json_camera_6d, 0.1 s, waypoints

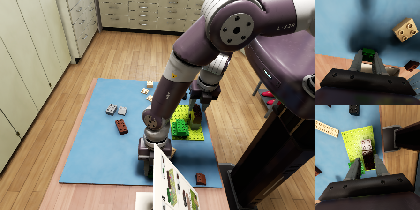R 153 6 740, -8 59 80, 100 5 6, 41. L -14 213 627, -6 84 55, 100 5 5, 31. Base. Camera 1495, 7 -72 -69
{"right": {"position": [0.153, 0.006, 0.740], "rotation": [-0.001, -0.806, 0.592, 0.997, 0.045, 0.063], "gripper": 0.041}, "left": {"position": [-0.014, 0.213, 0.627], "rotation": [-0.016, -0.548, 0.836, 0.998, 0.045, 0.049], "gripper": 0.031}, "base": [0.000, 0.000, 0.000]}

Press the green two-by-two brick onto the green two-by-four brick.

{"right": {"position": [0.102, -0.051, 0.775], "rotation": [0.128, -0.756, 0.642, 0.991, 0.127, -0.048], "gripper": 0.041}, "left": {"position": [0.024, 0.142, 0.643], "rotation": [-0.015, -0.548, 0.836, 0.998, 0.042, 0.045], "gripper": 0.000}, "base": [0.001, 0.000, 0.000]}
